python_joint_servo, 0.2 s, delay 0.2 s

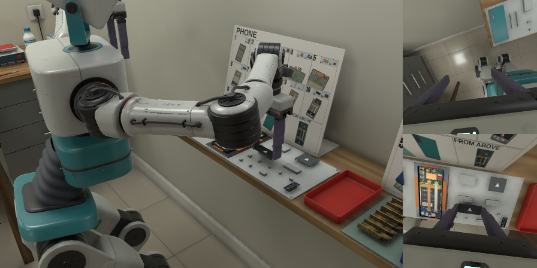R joints 102 57 -93 103 -82 95 -143, 453 -288 42, 1 0 -100, 17 -99 1, 70. L joints 150 69 -97 127 -41 114 -113, 235 281 218, 0 0 -100, 0 -100 0, 128. Torso joints 211. Base. Camera -88 -1009 569, 38 79 -47, 89 -45 -4
right.servo_j([1.784, 0.994, -1.625, 1.803, -1.437, 1.664, -2.501])
right.gripper.move(0.070)
left.servo_j([2.609, 1.204, -1.699, 2.211, -0.723, 1.986, -1.970])
left.gripper.move(0.128)
torso.move(0.211)
base.move(0.000, 0.000, 0.000)

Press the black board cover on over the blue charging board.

right.servo_j([1.775, 0.869, -1.587, 1.982, -1.394, 1.646, -2.194])
right.gripper.move(0.068)
